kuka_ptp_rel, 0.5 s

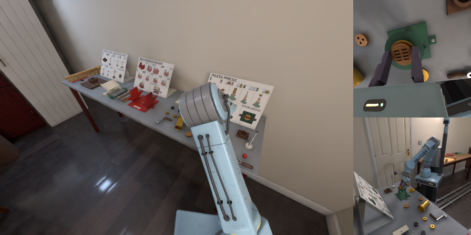R joints -42 40 -55 110 -123 -29 -6, 611 -11 113, 42 -21 -88, -46 -89 0, 38. Torso joints 496. Base. Camera 24 195 642, 75 9 -65, 12 -99 0

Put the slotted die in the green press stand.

PTP_REL {A1 0.20, A2 -0.16, A3 0.19, A4 0.29, A5 0.08, A6 0.41, A7 -0.51}
GRIP(52.5)
